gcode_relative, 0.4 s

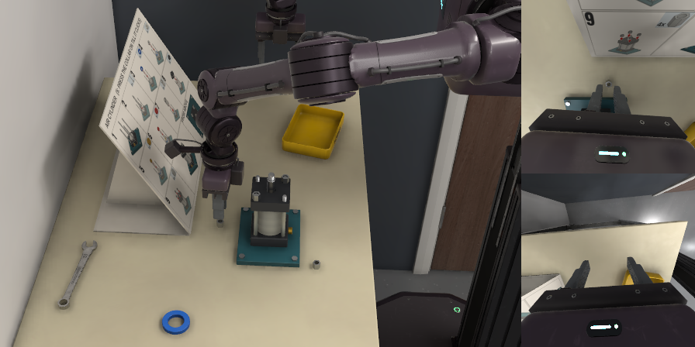R 436 -328 946, 0 0 -100, -100 0 0, 69. L 538 129 899, 1 0 -100, -8 -100 0, 20. Base. Camera 424 1305 1995, 2 -76 -65, -100 -4 2

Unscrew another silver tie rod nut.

T1 G91 G1 X-0.3 Y-0.1 Z0.1
T2 G91 G1 X-17.9 Y12.9 Z93.7 A0.1 B0.1 C-32.0 S20.0
